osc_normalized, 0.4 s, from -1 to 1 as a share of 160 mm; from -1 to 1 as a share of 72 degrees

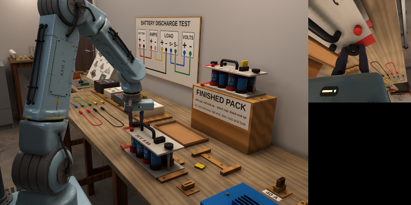R 403 180 101, 0 0 -100, -92 38 0, 27. Camera -21 -648 467, 51 81 -29, 85 -53 0

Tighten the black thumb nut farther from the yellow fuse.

[0.029, 0.026, -0.001, 0.000, 0.001, -0.344, 0.48]
